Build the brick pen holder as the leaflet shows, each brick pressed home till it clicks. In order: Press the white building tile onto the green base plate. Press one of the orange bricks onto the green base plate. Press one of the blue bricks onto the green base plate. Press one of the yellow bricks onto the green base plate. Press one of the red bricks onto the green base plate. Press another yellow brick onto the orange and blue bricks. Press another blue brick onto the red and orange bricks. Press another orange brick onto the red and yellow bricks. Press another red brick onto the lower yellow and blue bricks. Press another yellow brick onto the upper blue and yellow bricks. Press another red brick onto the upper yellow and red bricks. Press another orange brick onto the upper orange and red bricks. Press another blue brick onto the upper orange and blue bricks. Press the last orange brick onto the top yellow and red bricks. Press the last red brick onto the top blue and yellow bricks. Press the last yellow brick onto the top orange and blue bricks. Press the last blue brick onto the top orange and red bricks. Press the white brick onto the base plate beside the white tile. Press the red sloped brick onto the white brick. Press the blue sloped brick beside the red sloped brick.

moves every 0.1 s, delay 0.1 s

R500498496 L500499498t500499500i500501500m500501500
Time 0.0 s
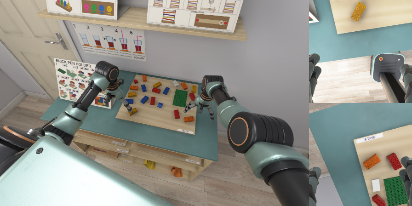C553 R562667359500600500409500542126t500425646i512574647m488574647e560577285 L453654363500600500591500458126t500575645i512426647m488426647e416616295 E525552

R505503495500502501500 Lt500491500i500509500m500509500
R512509492501504502500e509502500 Lt500488500i500512500m500512500
R526522485501508503500e519500498 Lt500489500i500511500m500511500
R529522484501509503500 Lt500492500i500511500m500511500
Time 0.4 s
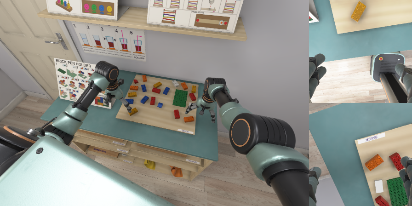C553 R566670357498600500411498546126t500425646i512574647m488574647e562578285 L453654363500600500591500458112t500565646i512436647m488436647e416616295 E525552

R517513488 Lt500493500i500511500m500511500
L501498499t500494500i500511500m500511500
Lt500494500i500511500m500511500
Lt500494500i500511500m500511500
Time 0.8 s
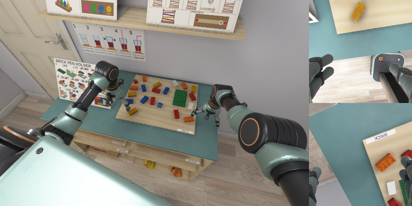C553 R571676354496600501415496552126t500425646i512574647m488574647e566578284 L453654363500600500591500458091t500557646i512449647m488449647e415616295 E525552

Lt500493500i500511500m500511500
R501499497 Lt500492500i500511500m500511500
L502498498t500491500i500512500m500512500
L502497497t500491500i500512500m500512500
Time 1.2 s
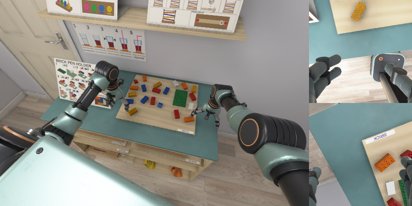C553 R572676354496600501415496552126t500425646i512574647m488574647e567578284 L453654363500600500591500458069t500548646i512462647m488462647e416616295 E525552

Lt500491500i500505500m500505500
Lt500490500i500505500m500505500
L500499498t500489500
Lt500498499i500504499m500504499
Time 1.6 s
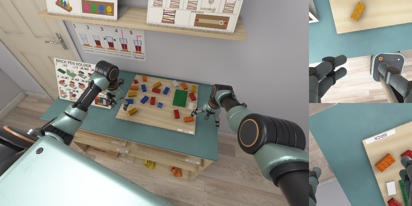C553 R572676355496600501415496552126t500425646i512574647m488574647e567579284 L453654363500600500591500458050t500537646i512470647m488470647e416616295 E525552

Lt500489497i500511497m500511497
Lt500497499i500502499m500502499
Lt500488498i500507499m500507499 B500501497
Lt500501501i500496501m500496501 B500504489
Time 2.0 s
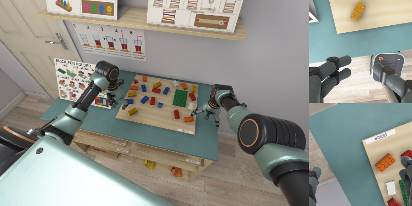C553 R571676355496600501414496552126t500425646i512574647m488574647e566579284 L453654362500600500591500458035t500529644i512477645m488477645e416616295 E525552

Lt500501501i500496501m500496501 B501508480
B501511471
B502515462
B502518454
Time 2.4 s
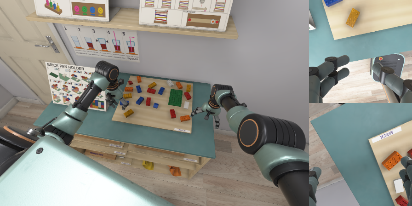C553 R571676355496600501414496552126t500425646i512574647m488574647e566579285 L453654363500600500591500458037t500528645i512474646m488474646e415616294 E525552

B502521446
B503523440
B504525435
B504527427
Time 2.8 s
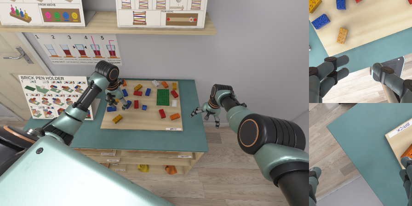C553 R571676355496600501414496552126t500425646i512574647m488574647e566579285 L453654363500600500591500458038t500528645i512473646m488473646e415616293 E525552

B504529422
B504530421
B505531418
B505531417
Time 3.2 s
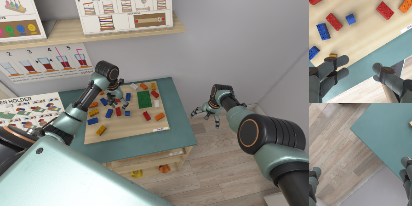C553 R571676355496600501415496552126t500425646i512574647m488574647e566579285 L453654363500600500591500458038t500528645i512473646m488473646e415616292 E525552

B505531417
B504531419
B504530420
B504529423
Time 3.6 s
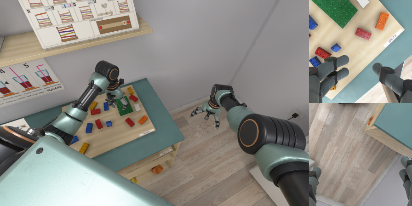C553 R572676354496600501415496552126t500425646i512574647m488574647e566579285 L453654362500600500591500458038t500528645i512473646m488473646e415616292 E525552

B504527427
B504526432
B503524437
B503522442
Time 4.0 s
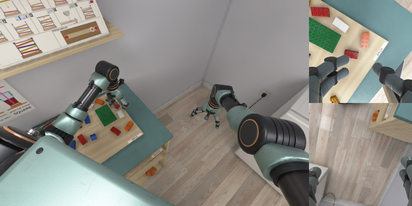C553 R572676355496600501414496552126t500425646i512574647m488574647e566579285 L454654362500600500591500458038t500528645i512473646m488473646e416616292 E525552

B502518451
B502515459
B501512467
B501510475
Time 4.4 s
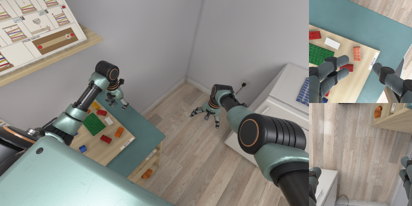C553 R572676354496600501415496552126t500425646i512574647m488574647e567578284 L454654362500600500591500458038t500528645i512473646m488473646e416616293 E525552

B500506485
B500502494
hold
hold
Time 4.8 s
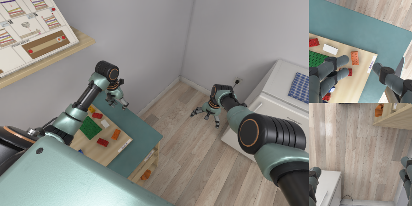C553 R572676354496600501415496552126t500425646i512574647m488574647e567578284 L454654362500600500591500458038t500528645i512473646m488473646e416616295 E525552

hold
hold
hold
R500499497
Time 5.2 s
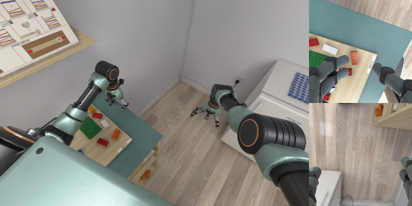C553 R571676355496600501415496552126t500425646i512574647m488574647e566579284 L453654362500600500591500458038t500528645i512473646m488473646e416616295 E525552

R500503497e500507499 L500504498e502506501
R501511497e500515499 L501512498e503514501
R501519497e499527498 L501520498e503521501
R501524497e497540493 L501524499e503523500
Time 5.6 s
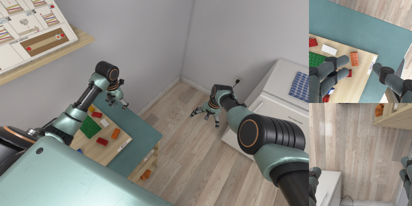C553 R572676355496600501414496552126t500425646i512574647m488574647e567578284 L454654362500600500591500458038t500528645i512473646m488473646e416615295 E525552

R500525498e497541492 L500525499e503523499
R500522497e499530497 L500522498e502523500
R500518497e501516502 L500518498e502522502
R500511497e504499508 L500512498e501518503
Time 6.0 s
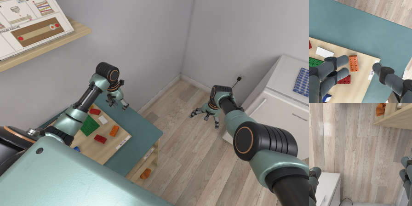C553 R572677354496600501414496552126t500425646i512574647m488574647e566583282 L453655362500600500591500458038t500528645i512473646m488473646e416615294 E525552

Re503495506
hold
hold
R500499496
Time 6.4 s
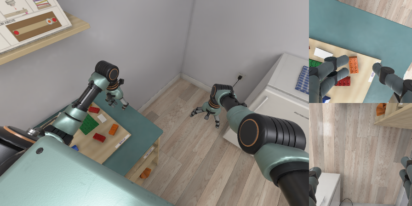C553 R572676355496600501415496552126t500425646i512574647m488574647e567578284 L453654362500600500591500458038t500528645i512473646m488473646e416616295 E525552

hold
E504500
E523502
E554504
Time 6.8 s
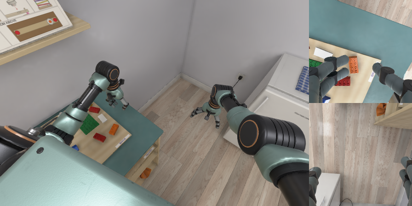C553 R573676354496600501415496552126t500425646i512574647m488574647e567579283 L454654363500600500590500457038t500528645i512473646m488473646e416616296 E526552

E588506
E614508
E625509
E620509
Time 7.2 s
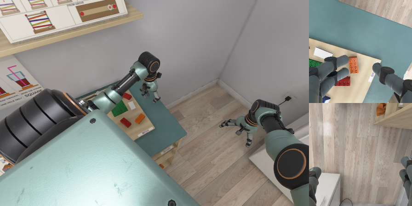C554 R612675321497600502439496579126t500425646i512574647m488574647e581579257 L505653371500600500569500428038t500528645i512473646m488473646e445615322 E547554

E598507
E563505
hold
hold
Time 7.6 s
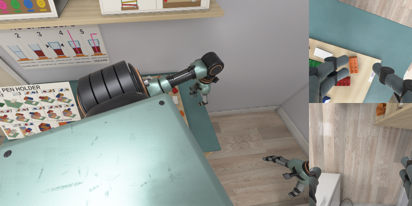C556 R638675271498600503475496597126t500425646i512574647m488574647e585578224 L559653359500600500535500407038t500528645i512473646m488473646e485615337 E569555

hold
hold
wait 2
L498506504500508500500
L496513512500518500500
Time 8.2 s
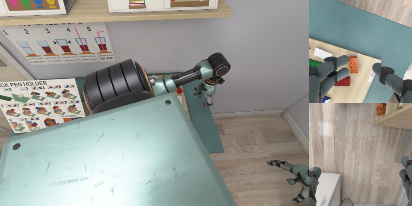C556 R639675268498600503477496597126t500425646i512574647m488574647e585578222 L562653358500600500533500406038t500528645i512473646m488473646e487615337 E571555

L493519522500531500500
L491521529501542500500
L490522532501547499500
L490522532500547499500
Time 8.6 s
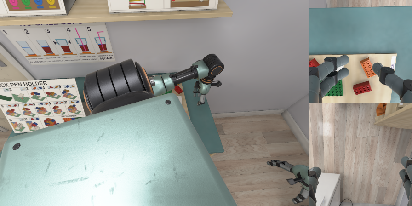C556 R639675268498600503477496597126t500425646i512574647m488574647e585578222 L559661367499600500492500400038t500528645i512473646m488473646e485613340 E571555

L492520525500537500500
L494517517501526500500
L496511508501514499500
L498503502501505499500
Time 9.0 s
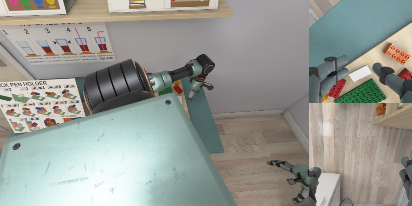C556 R639675268498600503477496597126t500425646i512574647m488574647e585578222 L556670378500600499441499420038t500528645i512473646m488473646e485611341 E571555

hold
hold
L493503502500492500500t500502500i500497500m500497500
L485507506500481500500t500510500i500489500m500489500
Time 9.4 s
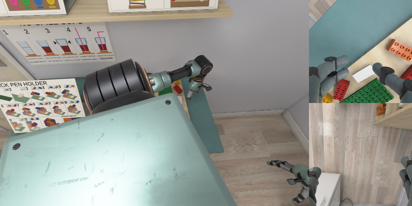C556 R639675268498600503477496597126t500425646i512574647m488574647e585578222 L556671379501600500437500422038t500528645i512473646m488473646e485611342 E571555

L473509512501467500500t500516500i500484500m500484500
L465510516501458500500
L469509513501464499500i500492500m500492500
L481507507501477499500
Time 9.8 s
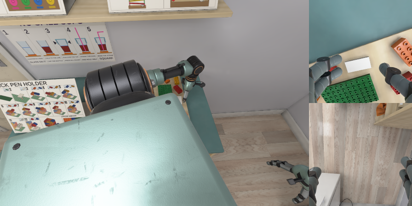C556 R639675268498600503477496597126t500425646i512574647m488574647e585578222 L546675384500600501476501403065t500542645i512460646m488460646e476607345 E571555

L491504503501489500500
hold
L500499498500500500500
L500498498
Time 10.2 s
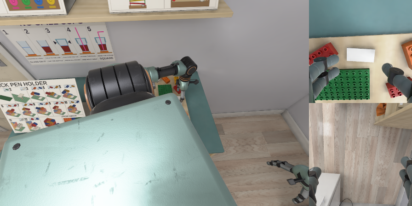C556 R639675268498600503477496597126t500425646i512574647m488574647e585578222 L541678386500600502497502400070t500544645i512457646m488457646e472605346 E571555

L499500499
L500509500
L500517500
L500517500
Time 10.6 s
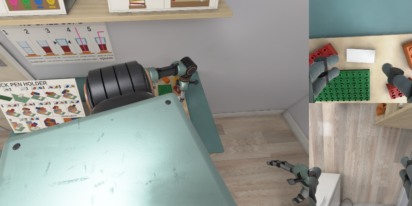C556 R639675268498600503477496597126t500425646i512574647m488574647e585578222 L541680386500600502497502400070t500544645i512457646m488457646e473606345 E571555

L500513499
L500505499
hold
hold
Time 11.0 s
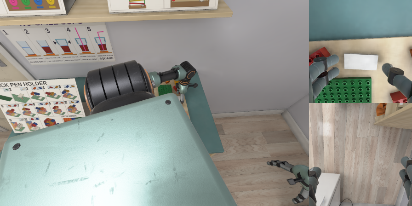C556 R639675268498600503477496597126t500425646i512574647m488574647e585578222 L541686387500600501497501400070t500544645i512457646m488457646e476609343 E571555

hold
hold
L499499500
hold
hold
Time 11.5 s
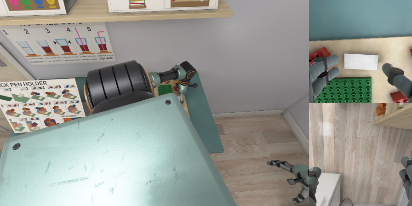C556 R639675268498600503477496597126t500425646i512574647m488574647e585578222 L541686387500600502497502400070t500544645i512457646m488457646e476609343 E571555

L499498499
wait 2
L499500499
L499502499
L499504498
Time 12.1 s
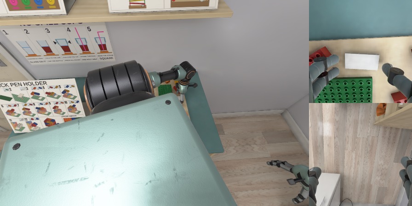C556 R639675268498600503477496597126t500425646i512574647m488574647e585578222 L541686387500600502497502400070t500544645i512457646m488457646e476609343 E571555

L499504498
L500504499
L500504499
L499504499
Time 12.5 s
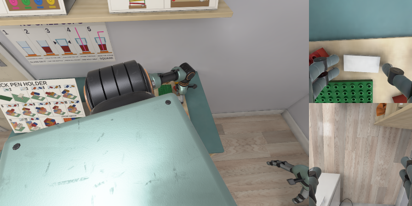C556 R639675268498600503477496597126t500425646i512574647m488574647e585578222 L541688387500600502497502400070t500544645i512457646m488457646e477610342 E571555

L499503499
L500503499
L500504499
L499498499
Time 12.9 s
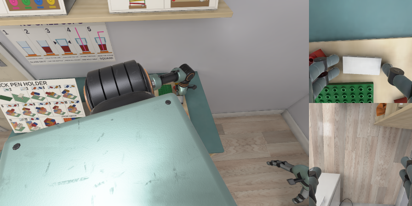C556 R639675268498600503477496597126t500425646i512574647m488574647e585578222 L541690387500600501497501400070t500545645i512457646m488457646e478611342 E571555

hold
L500499499
hold
hold
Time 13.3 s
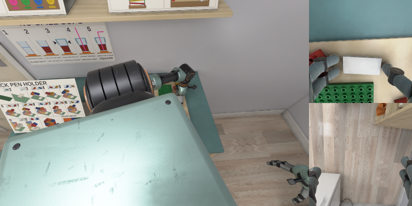C556 R639675268498600503477496597126t500425646i512574647m488574647e585578222 L541690387500600501497501400071t500545645i512457646m488457646e478611341 E571555

hold
hold
L500498498t500495500i500504500m500504500
Li500505500m500505500
Lt500495500i500505500m500505500
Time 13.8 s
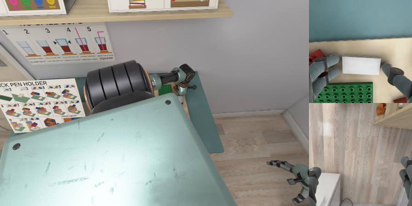C556 R639675268498600503477496597126t500425646i512574647m488574647e585578222 L541690387500600502497502400069t500544645i512457646m488457646e478611341 E571555

Lt500495500i500505500m500505500
Lt500495500i500505500m500505500
Lt500499500i500505500m500505500
Lt500498500i500502500m500502500
L499499499t500494499i500503499m500503499
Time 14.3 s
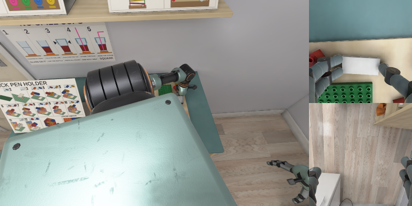C556 R639675268498600503477496597126t500425646i512574647m488574647e585578222 L541689387500600502497502400056t500537645i512464646m488464646e478611341 E571555

hold
Li500504500m500504500
Lt500494500i500504500m500504500
hold
Lt500494500i500505500m500505500
hold
L500500497500497500500
L500500495500493500500
L501501493500490500500
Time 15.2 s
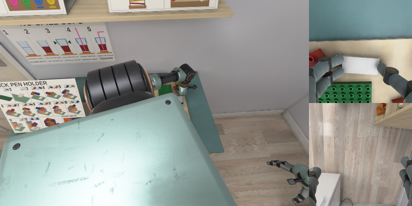C556 R639675268498600503477496597126t500425646i512574647m488574647e585578222 L542689386500600502500502400054t500535646i512465647m488465647e478611342 E571555

L501501492500488500500t500495499i500505499m500506499
L501502490499487500500t500495499i500506499
L501502489499487500500m500508499
L500502489499487500500
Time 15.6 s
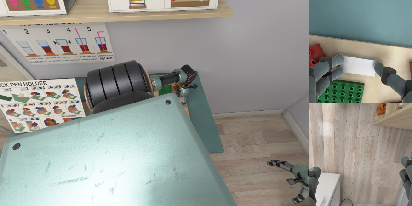C556 R639675268498600503477496597126t500425646i512574647m488574647e585578222 L543689384500600503517503401049t500531645i512466646m488464647e477611341 E571555

L500502490499487500500
L500502491499489500500
L501502491499491500500
L500502493499494500500t500501500i500502500m500504500
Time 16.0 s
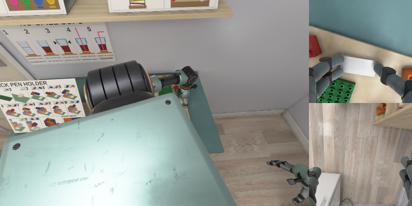C556 R639675268498600503477496597126t500425646i512574647m488574647e585578222 L543689382499600503533503405048t500530645i512466646m488464647e477612340 E571555

Lt500509501i500496500m500498500
Lt500514501i500491500m500494500
Lt500514501i500491500m500493500
Lt500508500i500491500m500494500
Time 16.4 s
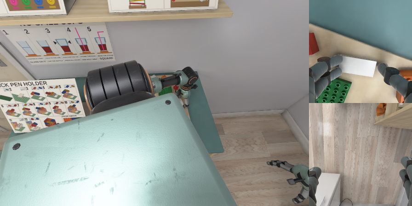C556 R639675268498600503477496597126t500425646i512574647m488574647e585578222 L543689381499600503536503407062t500540646i512462646m488460646e477613339 E571555

Lt500503500i500493500m500495500
Li500498500m500495500
Li500501500
Lm500498501
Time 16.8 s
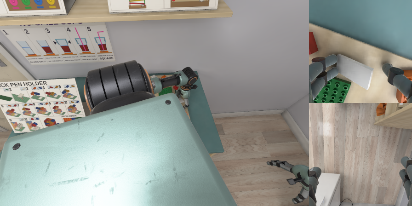C556 R639675268498600503477496597126t500425646i512574647m488574647e585578222 L543689381499600502536503407073t500545646i512455646m488455646e477613339 E571555

L500499498m500500501
Lm500501501
Lm500502501
Li500502500m500503500
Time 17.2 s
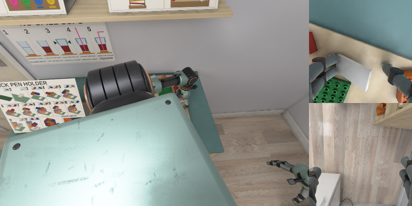C556 R639675268498600503477496597126t500425646i512574647m488574647e585578222 L543689381499600502536502407074t500545646i512455646m488453647e477613339 E571555

Li500503501m500504500
Lm500504500
L499498498m500504500
L499492498i500502500m500504500
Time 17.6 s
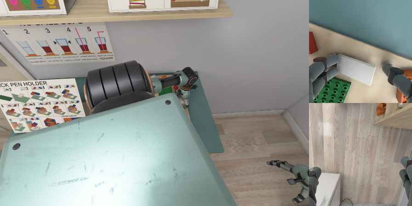C556 R639675268498600503477496597126t500425646i512574647m488574647e585578222 L543689381499600502536502407072t500545646i512457647m488455647e477613339 E571555

L500486499i500501500
L500482500499500500500i500499500m500501500
L499482499498500500500m500499500
L499487499
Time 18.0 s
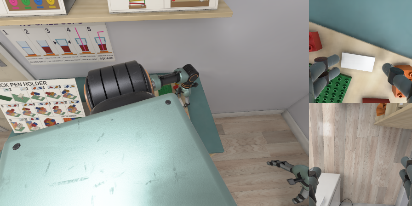C556 R639675268498600503477496597126t500425646i512574647m488574647e585578222 L543684381499600501536501407070t500545646i512457647m488458647e475611341 E571555

hold
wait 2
Lt500501500i500498500m500498500
L499499499t500509502i500491501m500491502
Lt500519503i500481502m500480502
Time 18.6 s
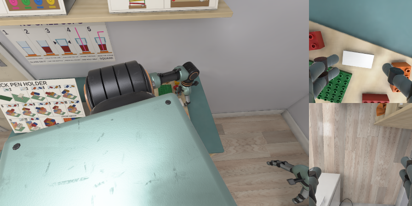C556 R639675268498600503477496597126t500425646i512574647m488574647e585578222 L543682381499600500536500407071t500545646i512457647m488457647e475610342 E571555

Lt500523501i500478500m500475500
Lt500520498i500478498m500481498
Lt500513497m500487498
Lt500508498
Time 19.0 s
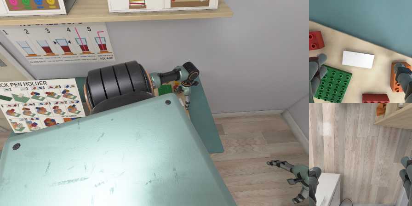C556 R639675268498600503477496597126t500425646i512574647m488574647e585578222 L543682381499600500536500407118t500569647i512434648m488432648e475610342 E571555

Lt500503499
hold
hold
hold
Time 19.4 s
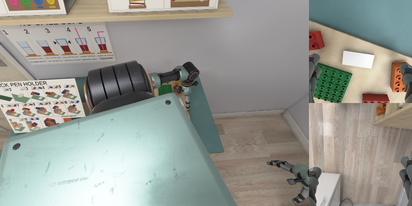C556 R639675268498600503477496597126t500425646i512574647m488574647e585578222 L543682381499600500536500407126t500575646i512426647m488426647e475610342 E571555

L499498499500504499500t500492500i500508500m500509500
L499498499500511499500t500488500i500512500m500512500
L499498499500522500500t500489500i500511500m500510500
L500498498501534500500t500491499i500510499m500510499
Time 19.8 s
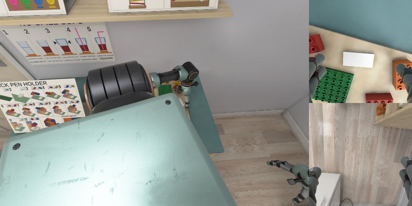C556 R639675268498600503477496597126t500425646i512574647m488574647e585578222 L543682381500600500525500403113t500566646i512436647m488436647e474609342 E571555

L500499498501542500500t500493500i500511500m500510500
L499500499501546500500t500494500i500511500m500510500
L499500499501546500500t500494500i500512500m500511500
L498500499501545500500t500493500i500511497m500511499
